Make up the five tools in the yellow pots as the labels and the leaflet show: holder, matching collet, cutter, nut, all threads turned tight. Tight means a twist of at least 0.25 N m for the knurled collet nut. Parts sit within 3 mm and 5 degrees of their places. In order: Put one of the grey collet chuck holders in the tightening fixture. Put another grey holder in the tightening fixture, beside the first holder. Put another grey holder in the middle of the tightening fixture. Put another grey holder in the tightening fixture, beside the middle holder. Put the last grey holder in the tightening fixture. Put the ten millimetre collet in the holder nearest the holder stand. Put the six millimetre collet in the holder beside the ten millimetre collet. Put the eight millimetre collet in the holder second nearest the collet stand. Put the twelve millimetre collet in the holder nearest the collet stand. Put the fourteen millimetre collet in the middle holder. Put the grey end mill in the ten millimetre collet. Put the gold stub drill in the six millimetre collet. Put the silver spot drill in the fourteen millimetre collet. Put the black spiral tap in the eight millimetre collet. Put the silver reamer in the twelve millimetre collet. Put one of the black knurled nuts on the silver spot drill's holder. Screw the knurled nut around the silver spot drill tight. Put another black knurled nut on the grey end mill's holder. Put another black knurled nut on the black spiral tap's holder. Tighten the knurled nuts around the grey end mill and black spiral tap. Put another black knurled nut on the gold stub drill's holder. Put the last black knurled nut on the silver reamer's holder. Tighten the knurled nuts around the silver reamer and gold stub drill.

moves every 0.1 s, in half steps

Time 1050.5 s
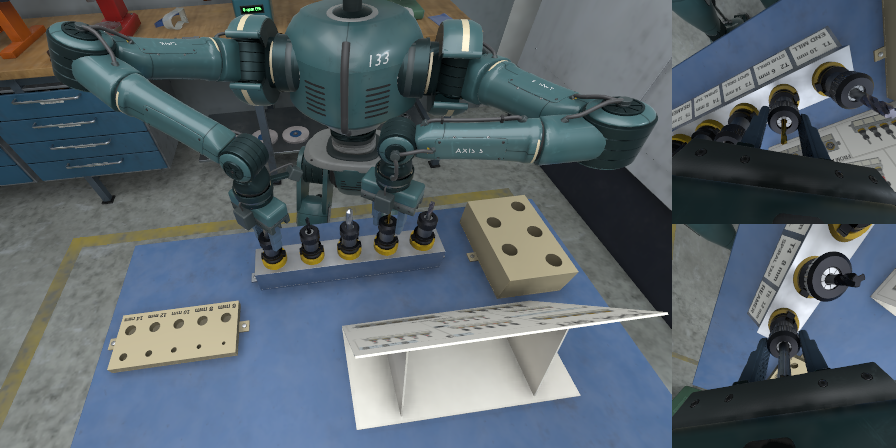C550 R461642357500600500571500430041e397558387 L523641366501600500580500440041e596577354

R498500501500612500500 L500500500501614502500
R501500502500610500500 L500500500501612502500e501496504
R500500500500600500500 L500500500500600500500
R500500500500560500500 L501500502500560500500
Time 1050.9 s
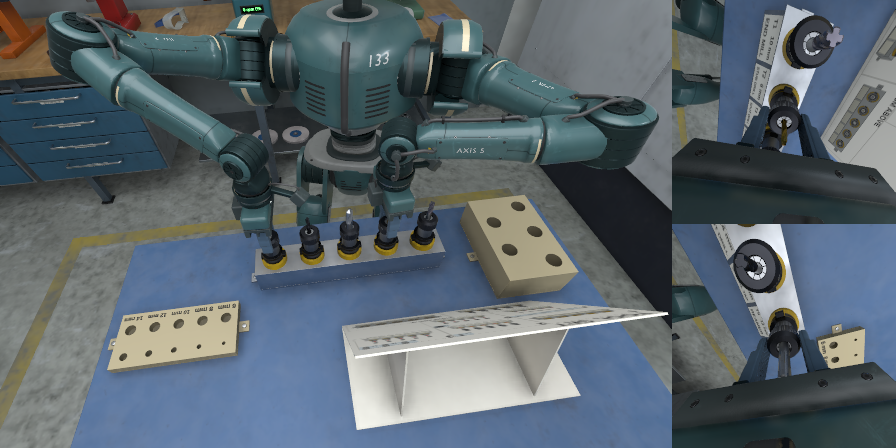C550 R461642357500600500500500400041e399555387 L523641366500600500513500401041e597576355

L500500500500522500500
R500500500500504500500
hold
hold
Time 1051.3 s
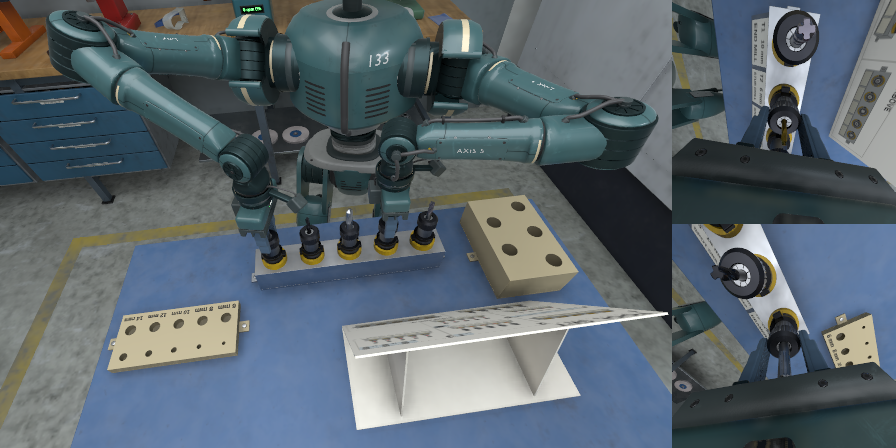C550 R461642357500600500490500401041e399555387 L523642366500600500503500400041e597577355

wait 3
L501502502
hold
hold
R500500500500500500510 L500502500500500500510
R500500500500500500509 L500502500500500500509
hold
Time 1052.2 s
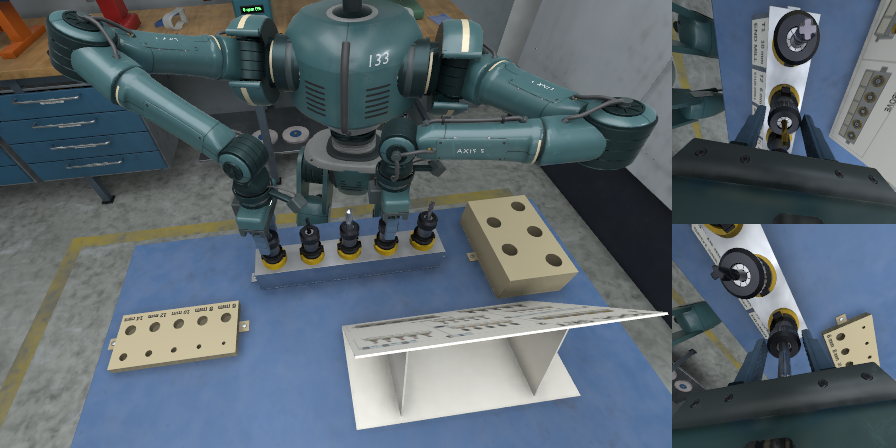C550 R461642357500600500490500401051e399555387 L523642366500600500503500400050e597577355

hold
R500500500500490500500 L500500500500490500500
R500500500500454500500 L500500500500456500500
R500500500501418502500e497506499 L500500500500422500500
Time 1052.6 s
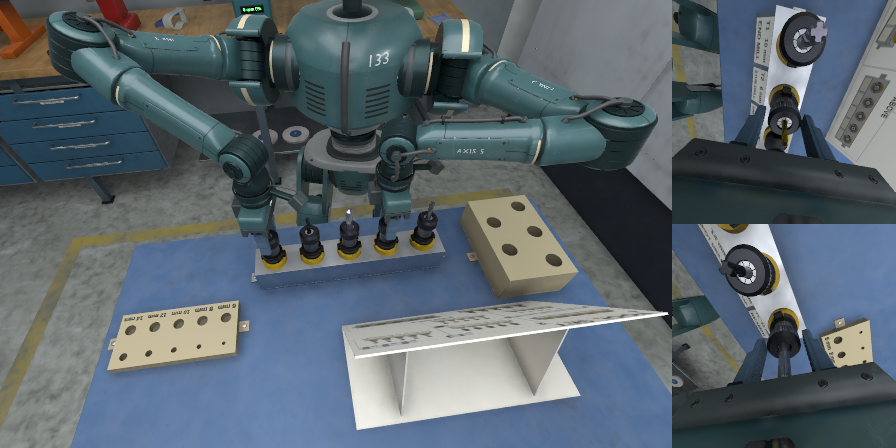C550 R461642357500600500504500400050e399556387 L523642366500600500517500401050e597577355

R500500500501402502500 L500500500498404501500
R500500500500398500500 L500500500498400501500
R500500500502400499500 L500500500498402501500e502496499
R500500500500398500500 L500500500500400500500
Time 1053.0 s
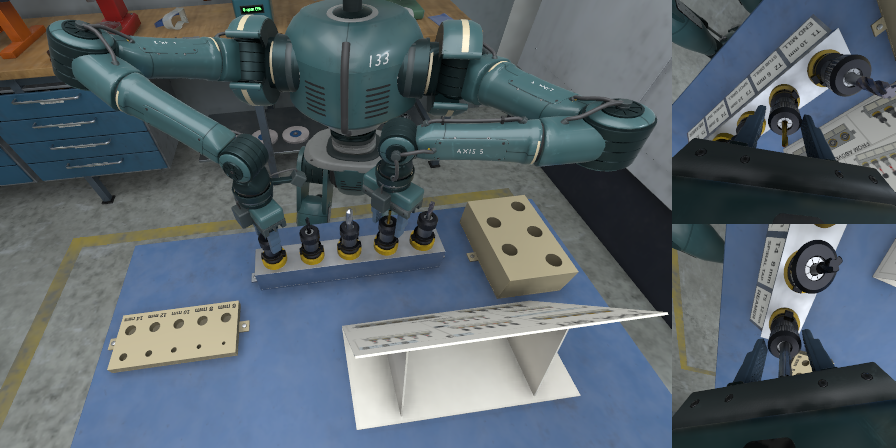C550 R461642357500600500570500429050e398558387 L523642366500600500578500437050e597577355

R500500500500400500500e497508499 L500500500501402502500
R501500502501400502500 L500500500499404503500
R500500500501400502500 L500500500498402501500e500492500
R500502500500400500500 L500500500500402500500
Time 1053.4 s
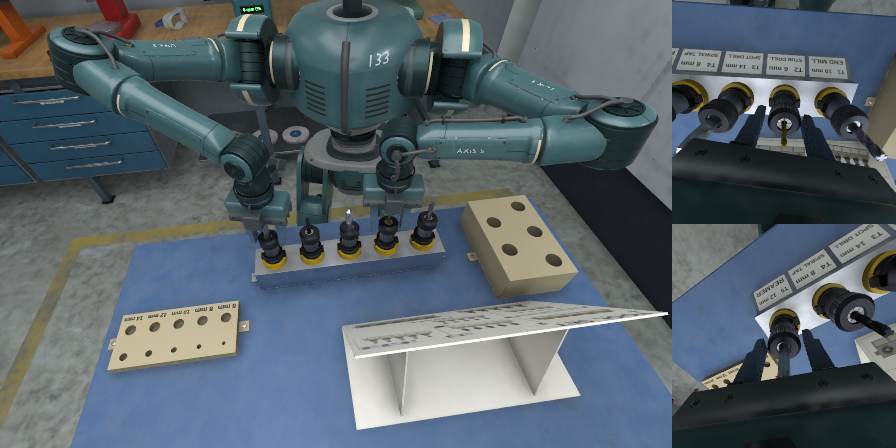C550 R461642357499600500600501496050e397561387 L523642366500600500600500505050e597576355

R500500500500400500500 L498500501500402500500
R500500500500398500500e498506501 L500500500500402500500
R500500500502398499500 L500500500498402501500
R500500500502400499500 L500498500498402501500e500494500
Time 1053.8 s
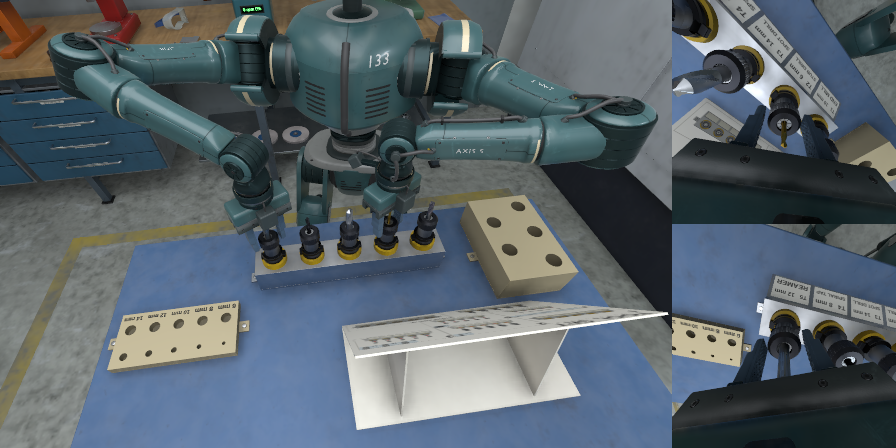C550 R461642357500600500582500557050e396563387 L523642366500600500578500563050e596576355

R500500500500398500500 L500500500499400503500
R500500500500398500500 L500500500501402502500
R500500500501400502500e497506499 L501500502500402500500e498496501
R499500498500400500500 L500500500500400500500
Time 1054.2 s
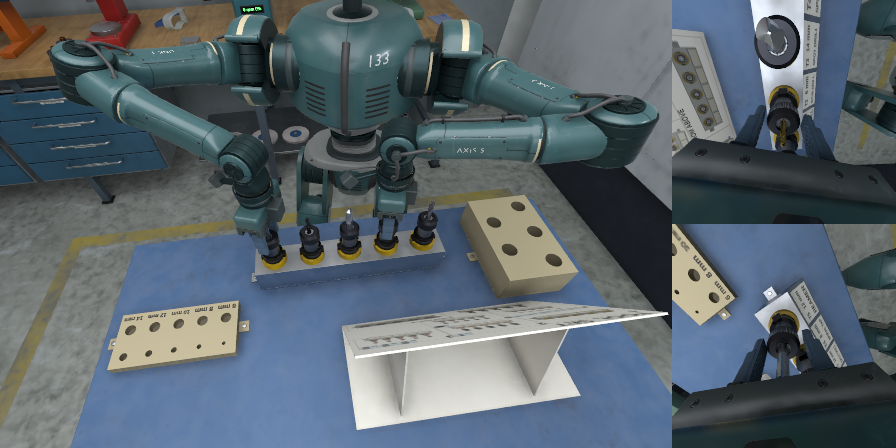C550 R461642357500600500512500599050e395565387 L523642366500600500506500600050e596576355

R500500500500398500500 L500500500498400501500
R500500500500410500500e498502501 L500500500498412501500
R500500500500444500500 L500500500500446500500
hold
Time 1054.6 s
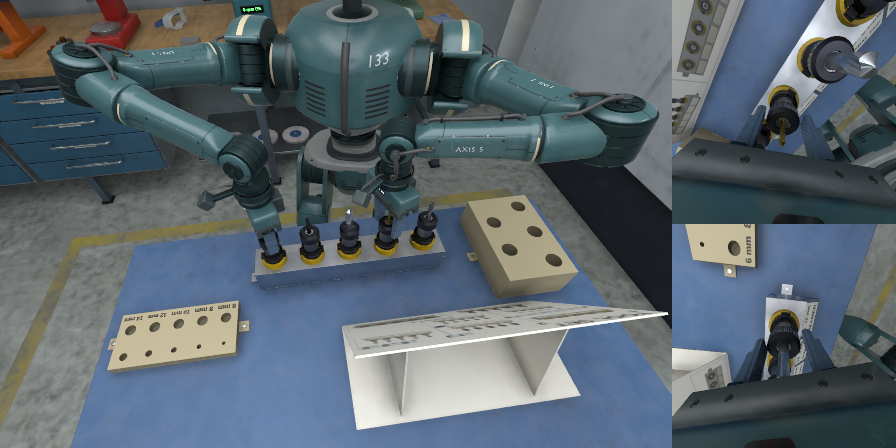C550 R461642357500600500453500588050e395566387 L523642366500600500449500586050e596575355

hold
R500500500501500502480 L500500500500500500480
hold
R500500500500500500500
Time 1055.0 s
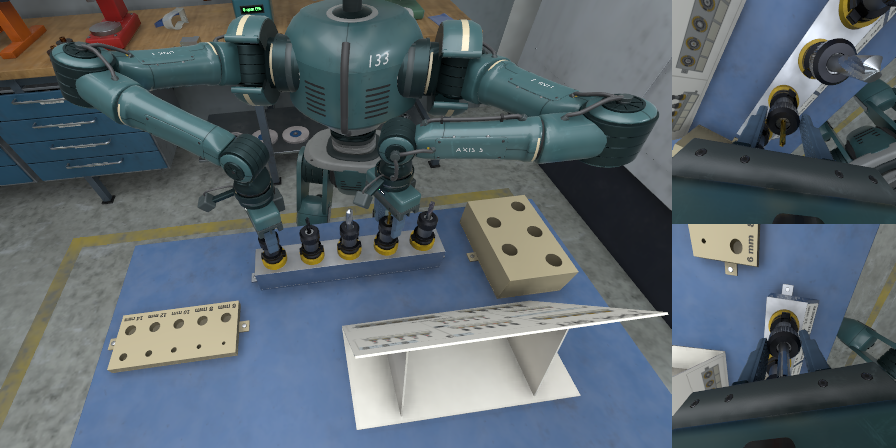C550 R461642357500600500451500587042e395566386 L523642366500600500448500585042e596575355

hold
hold
R500500500500526500500 L499500503500526500500
R500500500500568500500 L499500503500566500500e500498500
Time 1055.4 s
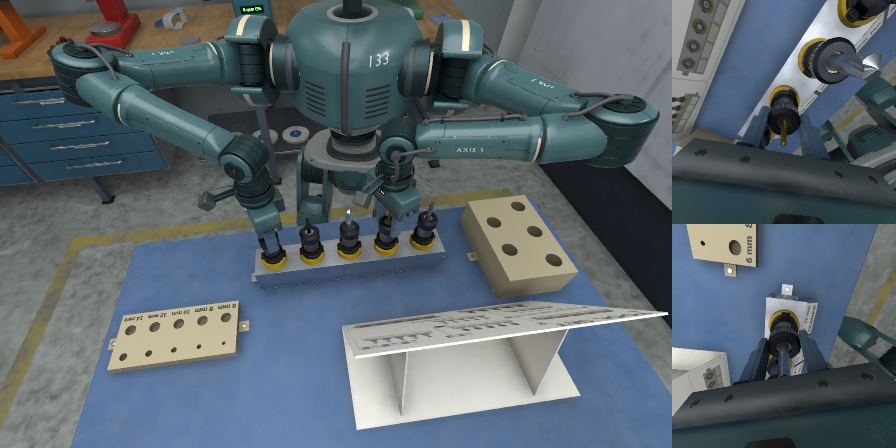C550 R461642357500600500458500591041e395566387 L523642366500600500454500589041e596576355

R500500500499594498500 L499500503502590499500
R500500500499602498500 L499500503502598499500
R500500500497604499500 L499500503502600499500e500500500
R500500500497604499500e504490501 L500500500502600499500
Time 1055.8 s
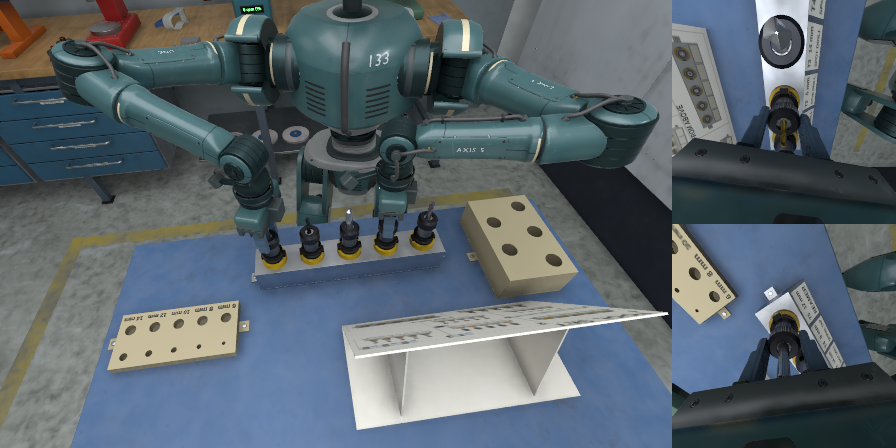C550 R461642357500600501519499598041e395565387 L523642366500600500512500599041e596576355

R500500500497602499500 L500500500501600497500
R500500500498602501500 L500500500501600497500
R500500500498600501500e504488501 L500500500501596497500
R500500500498602501500 L500502500502596499500
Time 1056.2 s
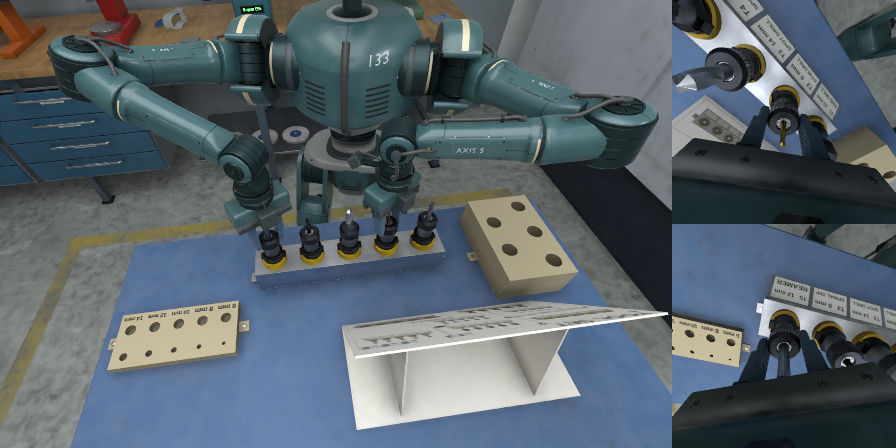C550 R461642357500600501586500551041e396563387 L523642366500600500581500559041e596576355

R500500500498604501500 L500502500502598499500e498496501
R499500498498602501500e506486500 L500502500499598498500
R497500499498602501500 L500502500499598498500
R497500499498602501500 L500502500501598497500
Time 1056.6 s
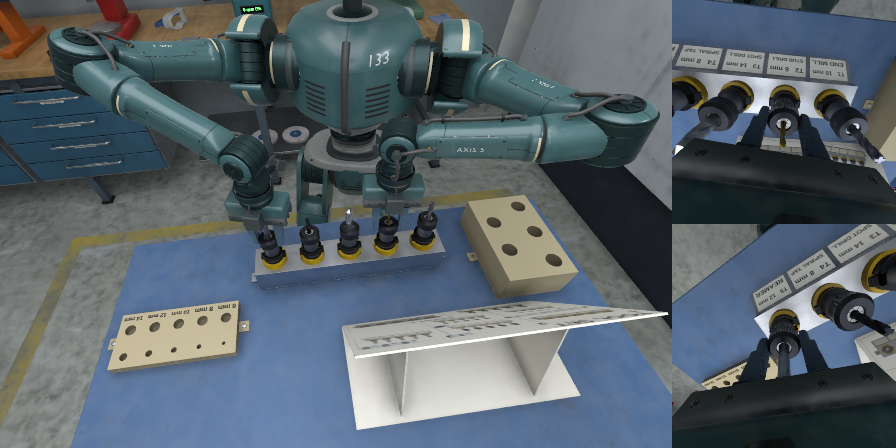C550 R461642357500600500597500477041e397560387 L523642366499600500600501491041e597576355

R498500501498602501500e507484502 L500502500501598497500
R498500501500602500500 L500500500499598498500
R498500501500590500500 L498500501500586500500
R498500501500564500500 L498500501500562500500
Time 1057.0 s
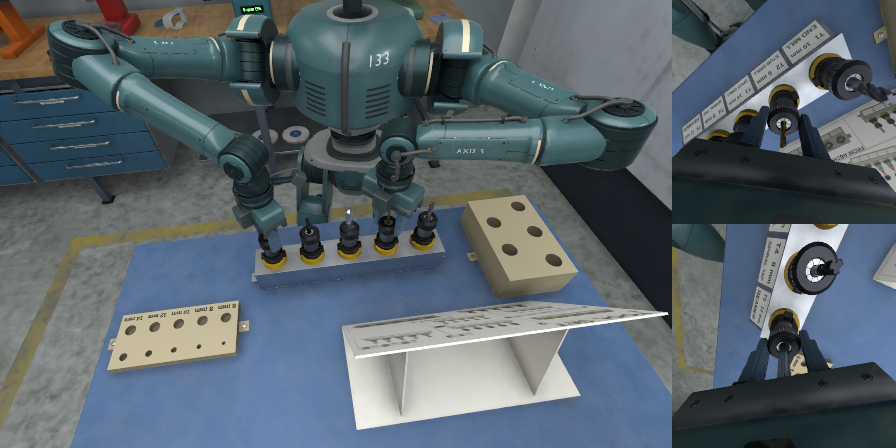C550 R461642357500600500559500420042e398558387 L523642366500600500572500431041e597577355

R500500500500542500500 L498500501500544500500
R500500500500526500500 L498500501500526500500
R498500501500516500500 L498500501500514500500
L498500501500508500500
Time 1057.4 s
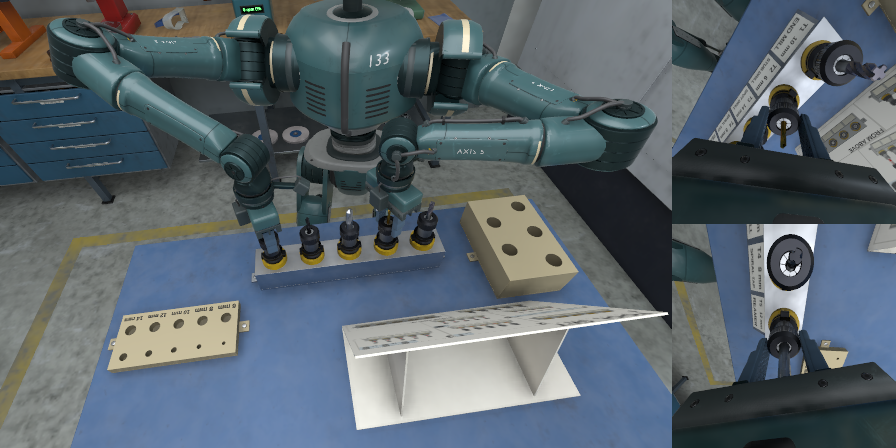C550 R461642357500600500542500409042e398557387 L523642366500600500557500418041e597577355

hold
hold
R498500501500504500515 L498500501500504500515
hold
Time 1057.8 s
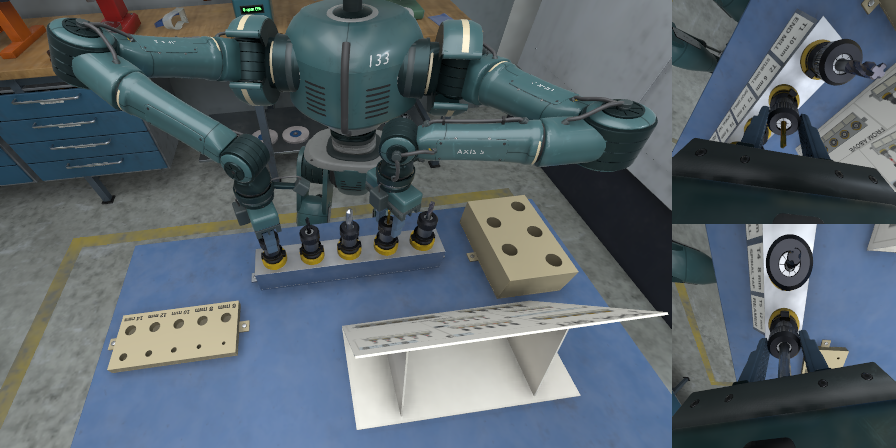C550 R461642357500600500541500409042e398557387 L523642366500600500556500417041e597577355

hold
R500500500500500500500
R502494499 L502496499
R502472499 L500474500
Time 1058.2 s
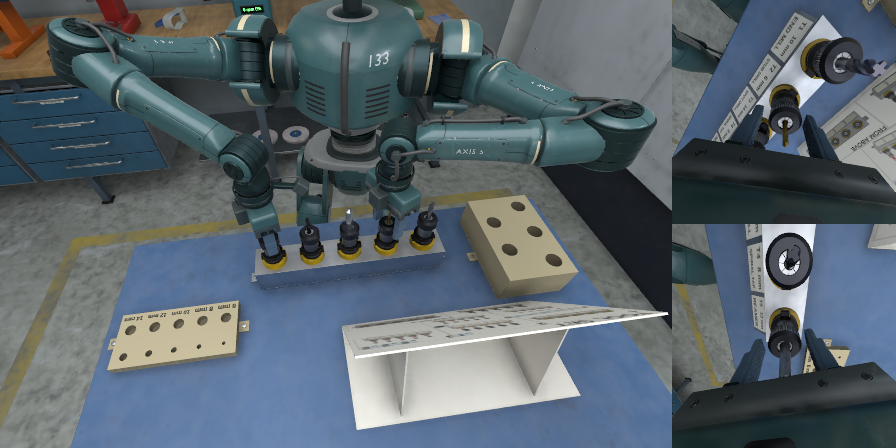C550 R461641357500600500540500408056e398557387 L523642366500600500555500416056e597577355

R500446500e498474518 L500448500e502466506
R500426500e496466525 L501428502e503456509
R496420499e493468530 L507422502e509458514
R478422497e482476535 L531426504e532468527
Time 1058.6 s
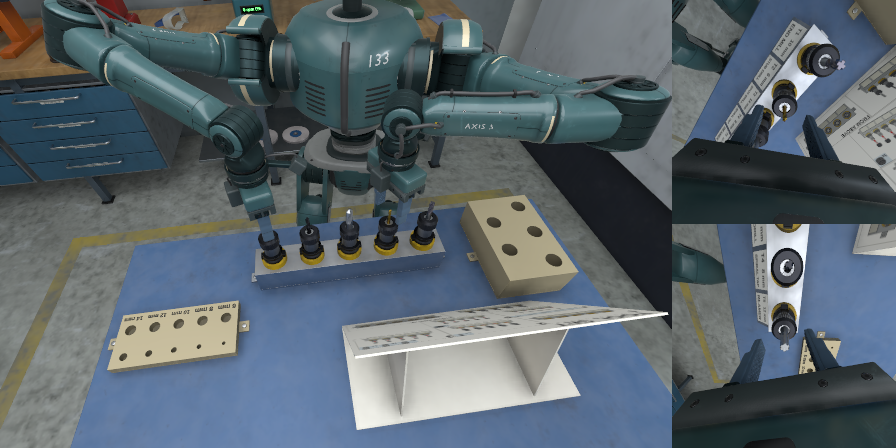C550 R461629357500600500540500408056e397551392 L523630366500600500555500416056e598569357

R456432496e470488544 L555436507e556478542
R438444491e462498549 L569446511
R427454491 L572454512
R427462491 L569460511
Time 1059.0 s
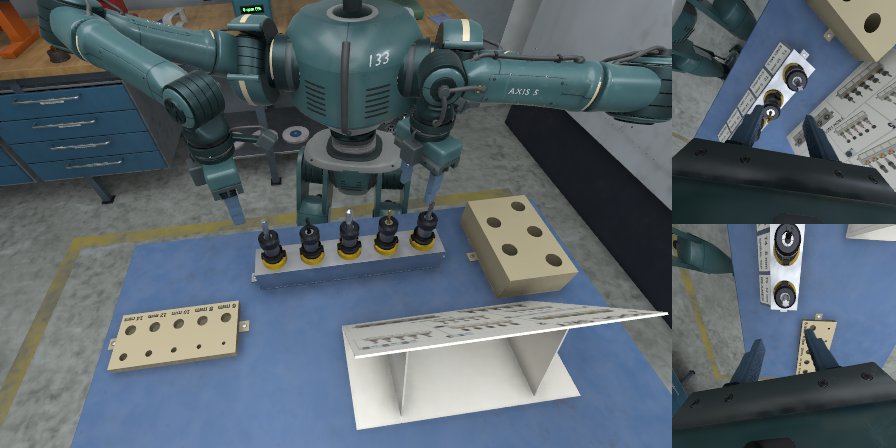C550 R450616355500600500540500408056e390550402 L535617368499600500555500416056e612566367

R432468491 L564466508
R434472491 L562470509
R438478491 L558474508
R447490493 L551484506
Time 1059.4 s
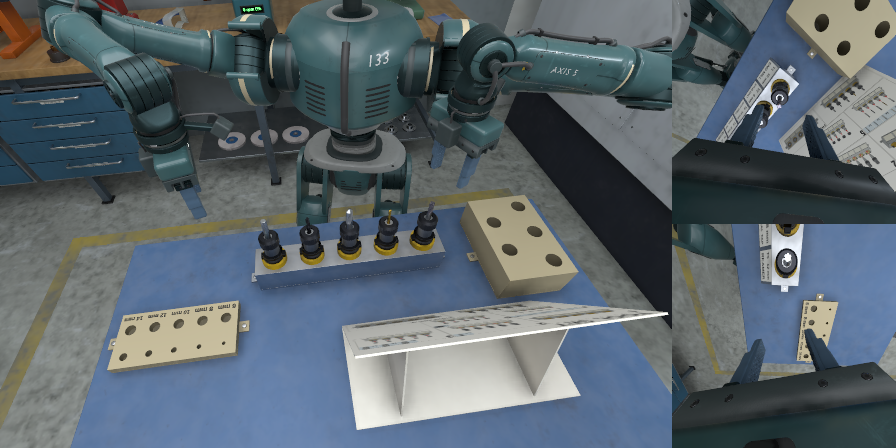C550 R434608353500600500540500408056e384553410 L550609370499600499555500416056e623569379

R460500494 L537496504
R480502496 L520502502
hold
R500500500
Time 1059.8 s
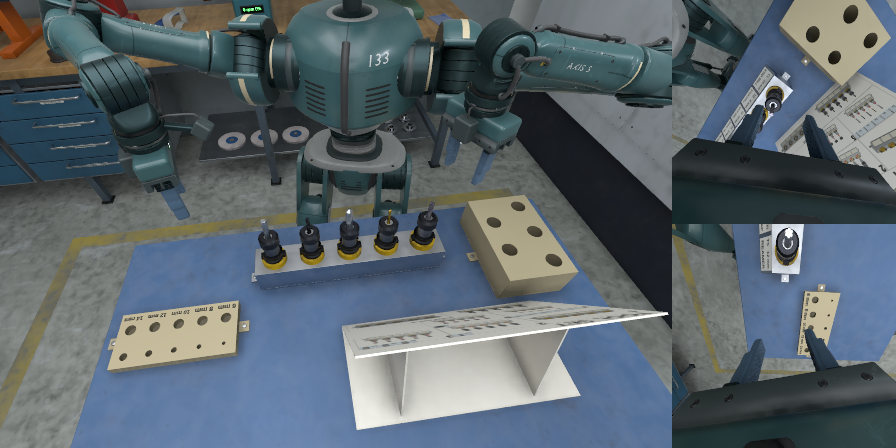C550 R429608352500600500540500408056e382555412 L555608370500600500555500416056e627571384

hold
hold
hold
hold
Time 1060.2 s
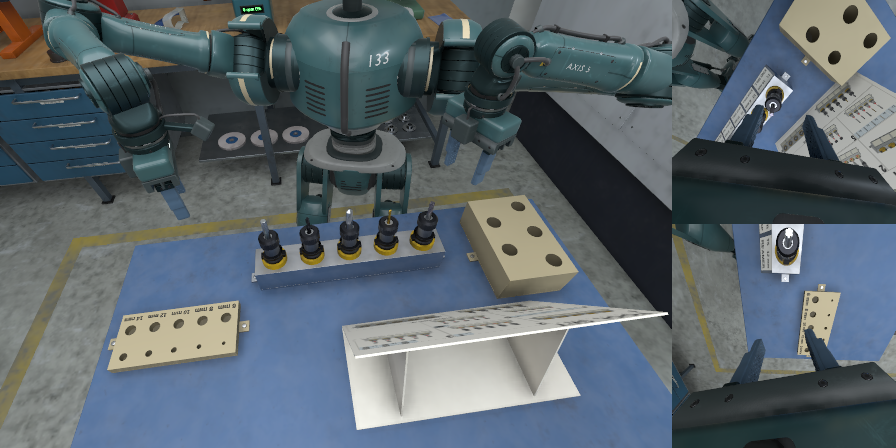C550 R429608353500600500540500408056e382555412 L555608370500600500555500416056e627571384

hold
hold
hold
hold
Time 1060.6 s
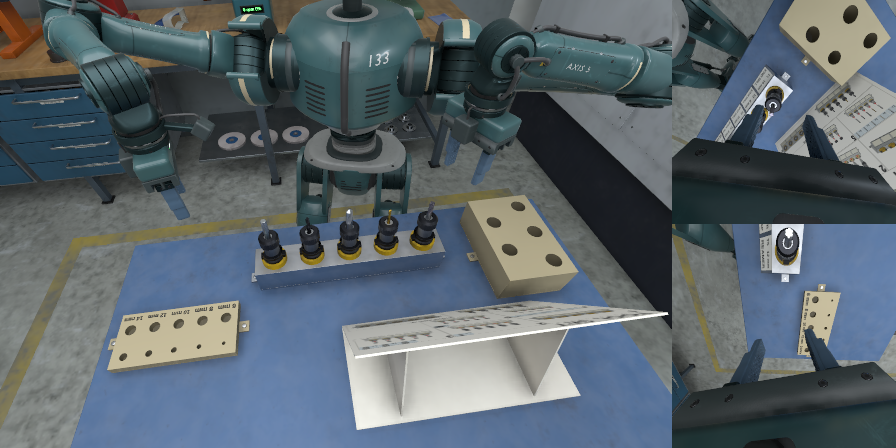C550 R429608353500600500540500408056e382555412 L555608370500600500555500416056e627571384

done
